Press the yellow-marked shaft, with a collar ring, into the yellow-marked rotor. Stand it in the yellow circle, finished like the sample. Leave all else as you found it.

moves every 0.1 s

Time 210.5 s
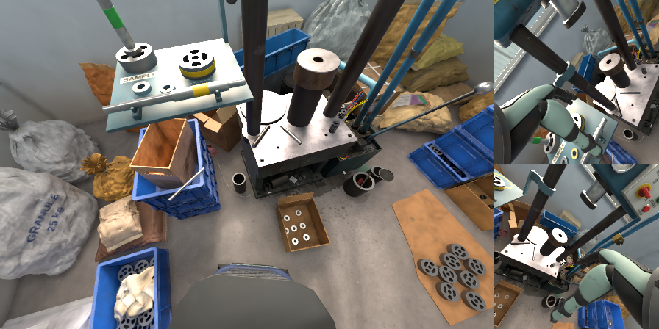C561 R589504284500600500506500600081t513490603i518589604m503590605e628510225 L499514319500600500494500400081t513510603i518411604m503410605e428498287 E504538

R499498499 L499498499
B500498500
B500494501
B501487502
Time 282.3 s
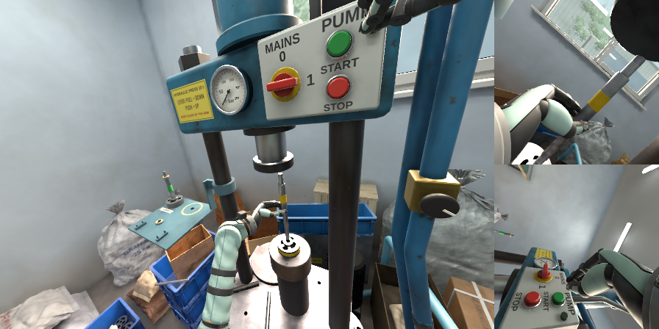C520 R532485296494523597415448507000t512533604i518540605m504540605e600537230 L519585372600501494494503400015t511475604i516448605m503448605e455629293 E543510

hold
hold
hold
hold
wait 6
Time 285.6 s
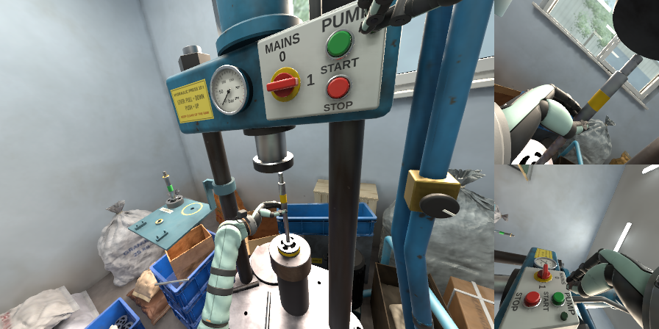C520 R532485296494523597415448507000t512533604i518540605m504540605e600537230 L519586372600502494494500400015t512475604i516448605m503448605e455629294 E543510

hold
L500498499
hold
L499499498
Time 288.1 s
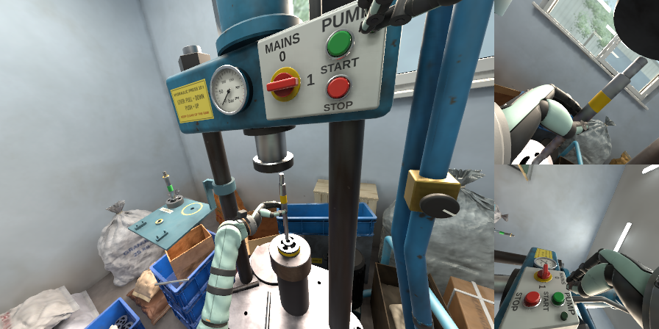C520 R532485296494523597415448507000t512533604i518540605m504540605e600537230 L519586372600502494494500400015t511475604i516448605m504447605e455629294 E543510

hold
hold
L500496498
hold
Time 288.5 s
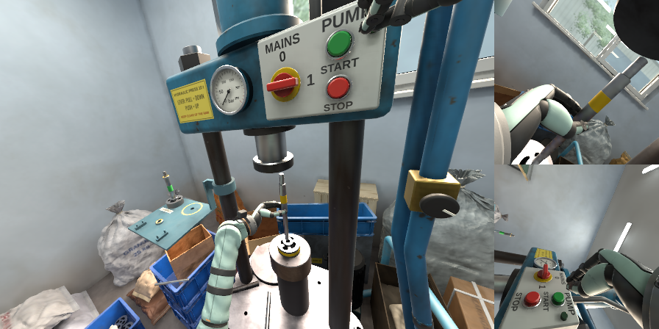C520 R532485296494523597415448507000t512533604i518540605m504540605e600537230 L519586372600502494494500400015t511475604i516448605m504447605e455629294 E543510

L500497497499500500500t505473489
hold
hold
L499497498500500499500
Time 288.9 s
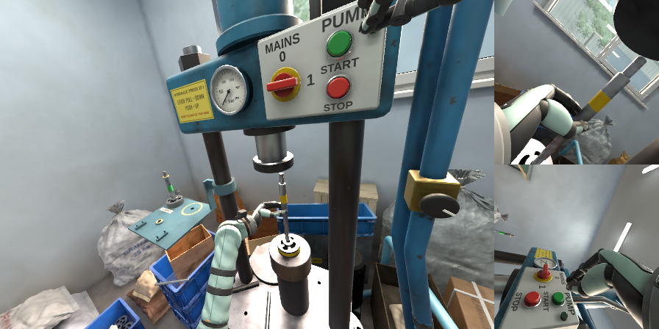C520 R532485296494523597415448507000t512533604i518540605m504540605e600537230 L519586371600502494494499400015t512475604i516448605m504448605e455629294 E543510

hold
L500496498499500499500
hold
hold
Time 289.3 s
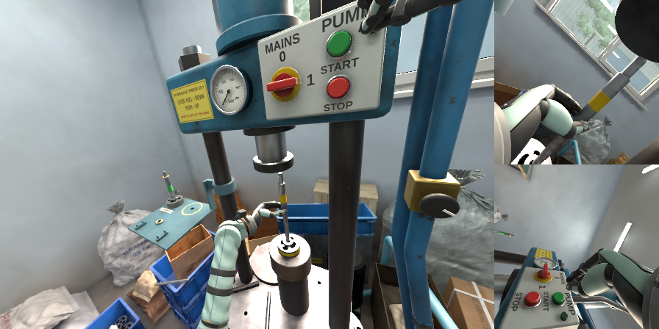C520 R532485296494523597415448507000t512533604i518540605m504540605e600537230 L519585371600501494494498400015t512475604i516448605m504448605e455629294 E543510

hold
hold
Lt506473489
L500498498
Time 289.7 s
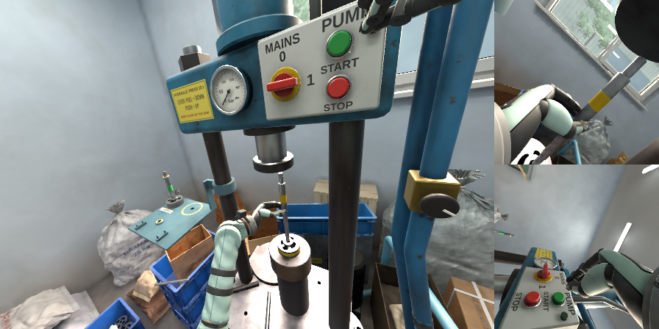C520 R532485296494523597415448507000t512533604i518540605m504540605e600537230 L519585371600501494494498400015t512475604i516448605m504448605e455629294 E543510

hold
L500498498
L500498498
L500498498
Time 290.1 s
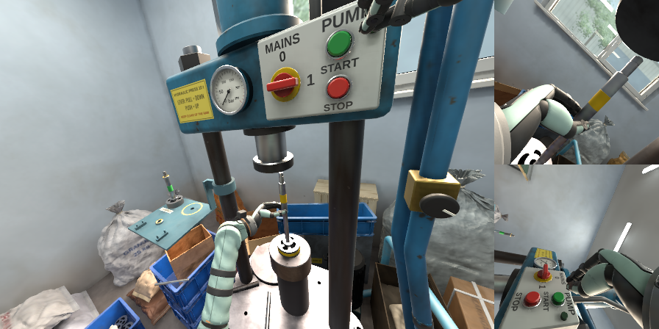C520 R532485296494523597415448507000t512533604i518540605m504540605e600537230 L519586371600501494494498400015t513476604i516448605m504448605e455630293 E543510

L500499499
L500501499
L499502498
L499502498
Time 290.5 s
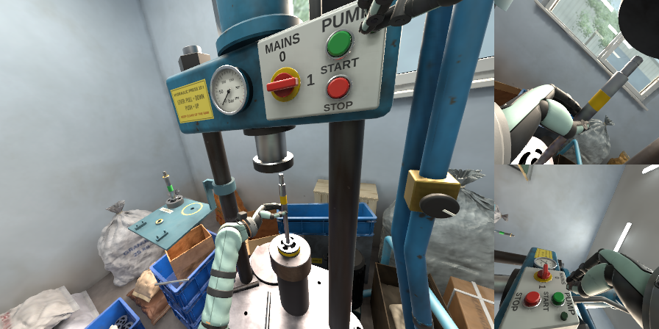C520 R532485296494523597415448507000t512533604i518540605m504540605e600537230 L519587371600500494494498400015t513476604i516448605m504448605e455630292 E543510

L500503498
L500504498t503473488m500510496
L500497499
hold
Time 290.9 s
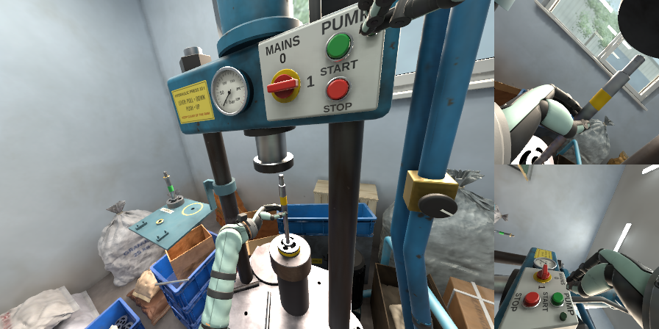C520 R532485297494523597415448507000t512533604i518540605m504540605e601538230 L519588372600500494494498400015t514475604i516448605m504448605e455630293 E543510

hold
hold
hold
hold
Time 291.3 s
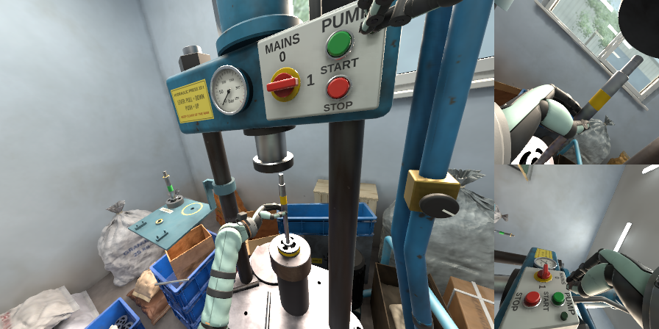C520 R532485297494523597415448507000t512533604i518540605m504540605e600537230 L519588371600501494494498400015t514475604i516448605m503448605e454630293 E543510

L500493499t502473488i501518492
L500490499
L500491498
Li500517493m500510496
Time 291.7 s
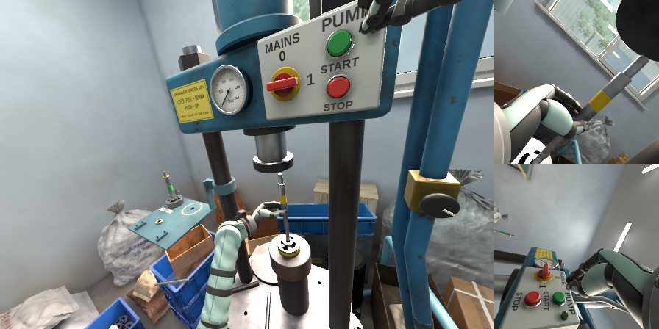C520 R532485297494523597415448507000t512533604i518540605m504540605e600537230 L519586371600501494494498400015t512476604i517448605m503447605e454629293 E543510

hold
hold
hold
L500497499
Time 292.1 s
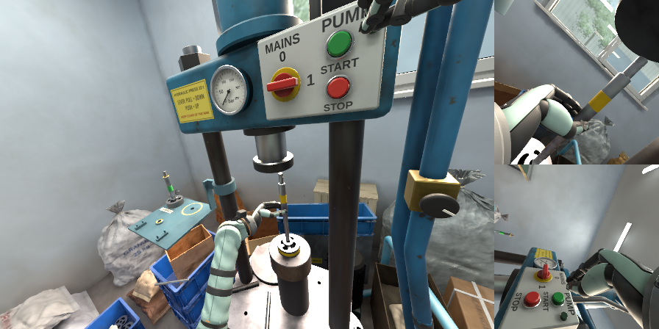C520 R532485296494523597415448507000t512533604i518540605m504540605e600537230 L519586371600501494494498400015t512475604i516448605m502448605e454629294 E543510

hold
hold
hold
hold
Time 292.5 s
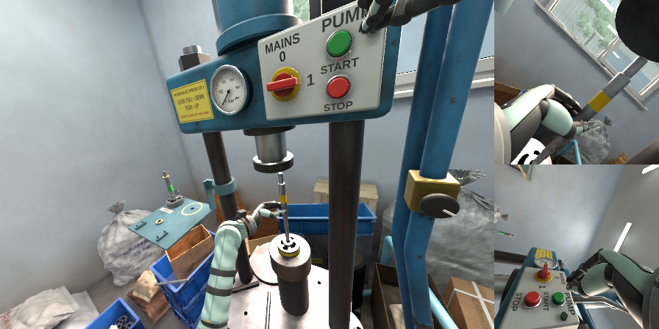C520 R532485296494523597415448507000t512533604i518540605m504540605e600537230 L519586371600501494494498400015t512475604i516448605m502448605e454629294 E543510

hold
L500498499
L499499499
hold
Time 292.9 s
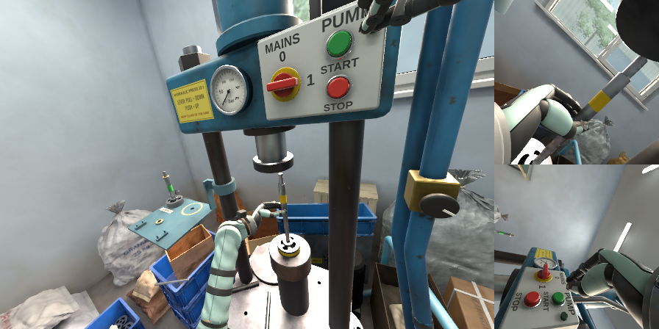C520 R532485296494523597415448507000t512533604i518540605m504540605e600537230 L519586372600501494494498400015t512475604i516448605m502448605e454629294 E543510

L500498498
L500498498
L500498498
L500498499
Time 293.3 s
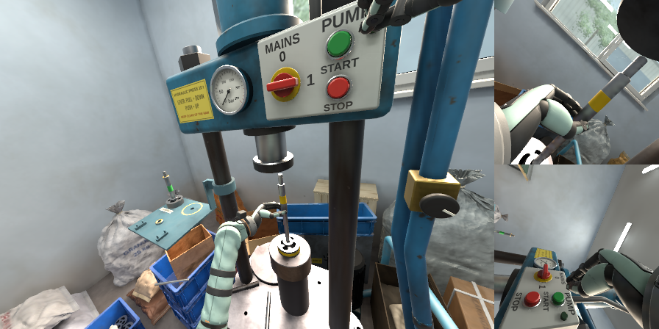C520 R532485296494523597415448507000t512533604i518540605m504540605e600537230 L519586372600501494494498400015t512475604i516448605m502448605e454630293 E543510

L500498499
hold
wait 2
L499497497
hold
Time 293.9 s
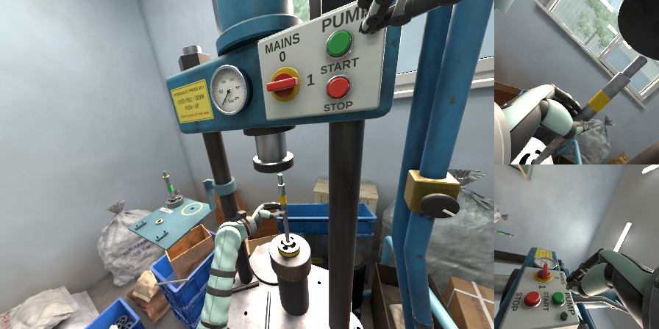C520 R532485296494523597415448507000t512533604i518540605m504540605e600537230 L518587372600501494494498400015t512475604i516448605m502448605e454630293 E543510

L500498498
hold
L500498498
L499498498
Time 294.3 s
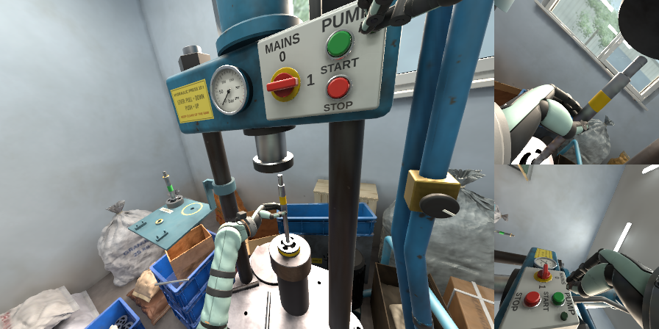C520 R532485296494523597415448507000t512533604i518540605m504540605e600537230 L518587371600501494494498400015t512475604i516448605m502448605e454630293 E543510

L499499498
L500500498
L500500498
L500500499
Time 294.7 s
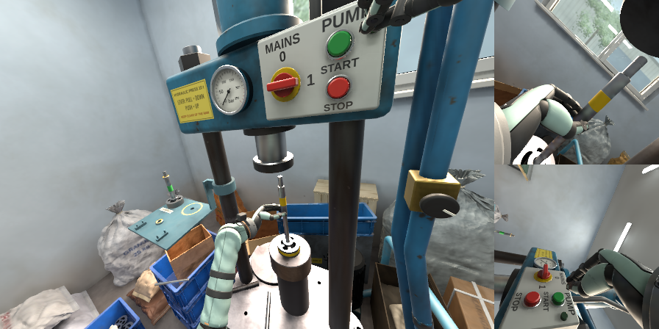C520 R532485296494523597415448507000t512533604i518540605m504540605e600537230 L518588371600501494494498400015t512475604i516448605m502448605e454630292 E543510

L500501499
L500502498
L500503498
L500503498
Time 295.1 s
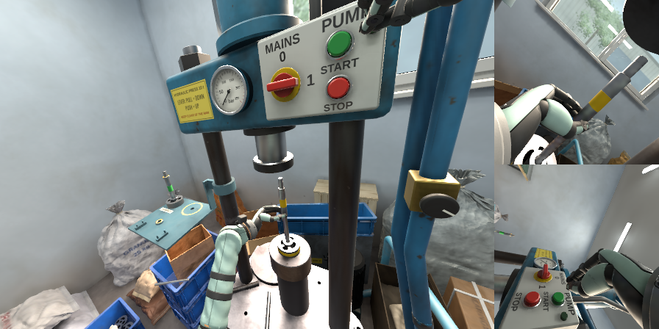C520 R532485296494523597415448507000t512533604i518540605m504540605e600537230 L518590372600500494494498400015t512475604i516448605m502448605e454630291 E543510

L500497499500500500500
hold
hold
hold
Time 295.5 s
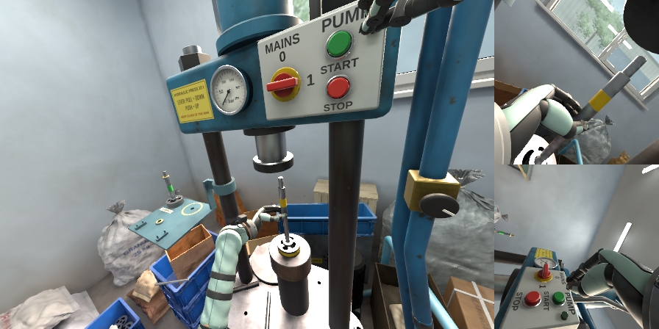C520 R532485297494523597415448507000t512533604i518540605m504540605e600537230 L518590372600500494494498400015t513475604i516448605m502448605e453630292 E543510

hold
hold
hold
L500497499500500501500
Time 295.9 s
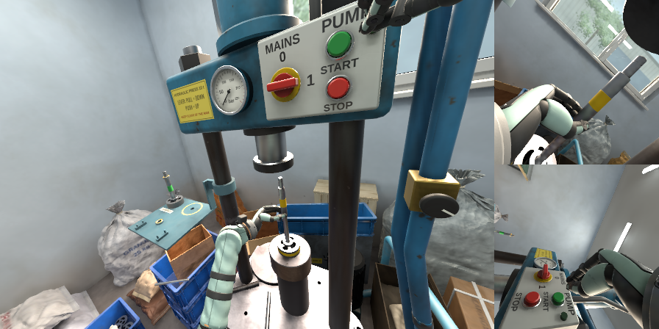C520 R532485297494523597415448507000t512533604i518540605m504540605e600537230 L518590372600500494494498400015t512475604i516448605m502448605e453630292 E543510

hold
L501496498
L501496499
hold
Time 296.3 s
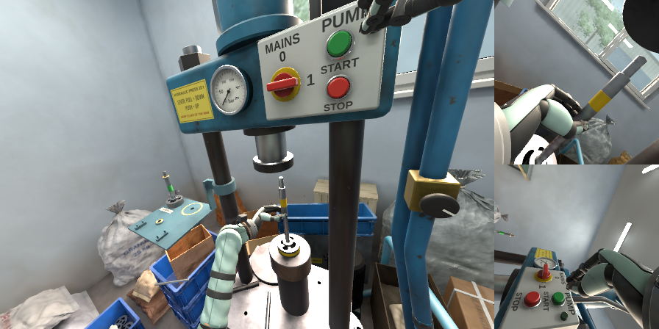C520 R532485297494523597415448507000t512533604i518540605m504540605e600537230 L519590372600501494494498400015t512475604i516448605m502447605e453630292 E543510

L500497499
hold
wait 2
L501497498
hold
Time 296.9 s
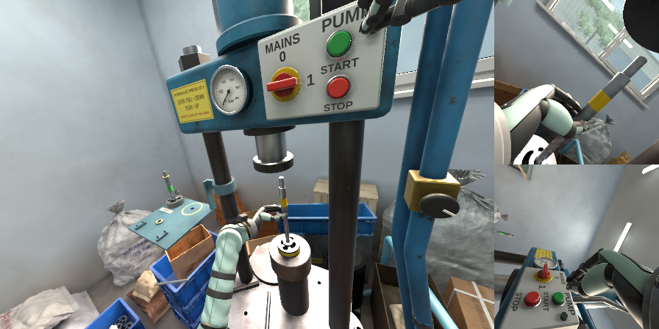C520 R532485296494523597415448507000t512533604i518540605m504540605e600537230 L519590372600501494494498400015t512475604i516448605m502447605e454630292 E543510

L501497499
hold
L500498498
hold
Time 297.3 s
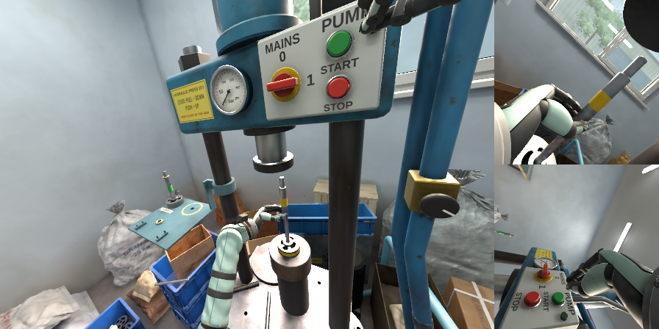C520 R532485296494523597415448507000t512533604i518540605m504540605e600537230 L519590372600501494494498400015t512475604i516448605m502448605e454630292 E543510

L500499498
L500501499
L500502499
L500503499
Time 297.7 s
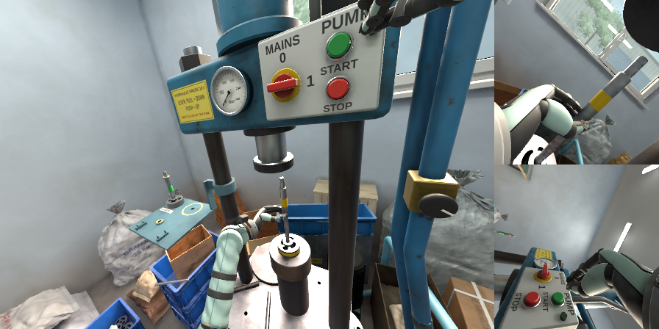C520 R532485297494523597415448507000t512533604i518540605m504540605e601538230 L519590372600501494494498400015t513475604i517448605m502448605e454630292 E543510

L500498499500500500500
hold
hold
Ri500502500
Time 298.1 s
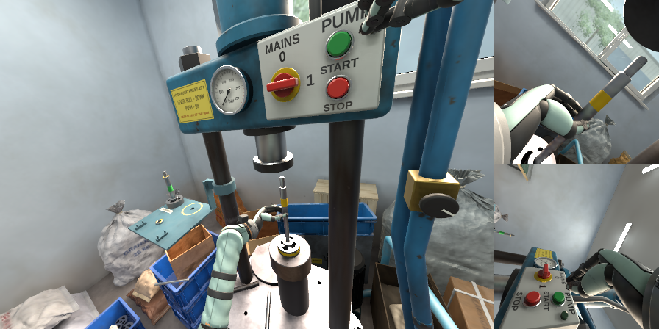C520 R532485297494523597415448507000t512533604i518540605m504540605e600538230 L519590372600501494494498400015t513475604i517448605m502448605e454630292 E543510

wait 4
L500499499
L500498499
L499497499t502473489
hold
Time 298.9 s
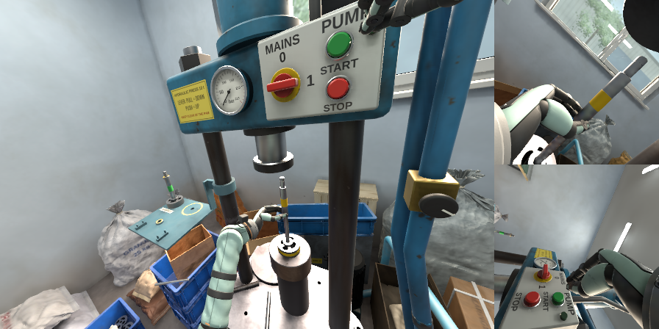C520 R532485297494523597415448507000t512533604i518540605m504540605e600537230 L519590372600501494494498400015t513475604i516448605m502448605e454630292 E543510

L500497499
L502496498
L501496497
L499496496
